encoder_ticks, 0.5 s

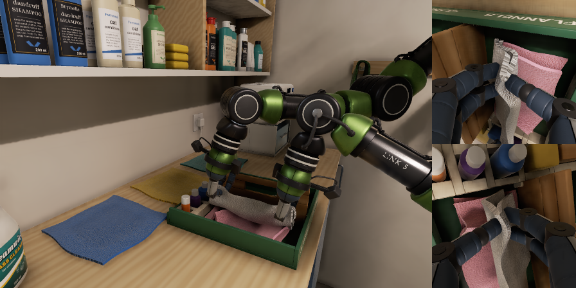R joints -40 45 49 0 -74 130, 624 152 96, 21 -46 -86, -14 -89 44, 1, tips 0 -10 143, 12 7 146, -12 11 145. L joints -4 -5 121 -13 -104 -91, 460 157 89, 17 -47 -87, 12 88 -45, 2, tips 0 9 143, 12 -11 146, -12 -9 146. Torso joints 712. Base. Camera 371 696 386, 43 -86 -27, -89 -45 2
1588,2559,2605,2046,1203,3532,1,0,-10,143,12,7,146,-12,11,145,2003,1994,3425,1896,864,1012,2,0,9,143,12,-11,146,-12,-9,146,712,0,0,2048

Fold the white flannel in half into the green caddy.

1586,2561,2601,2043,1209,3534,0,0,-2,140,12,-3,142,-12,6,143,2005,1995,3423,1892,863,1008,0,0,3,140,12,-3,143,-12,-1,142,712,0,0,2048
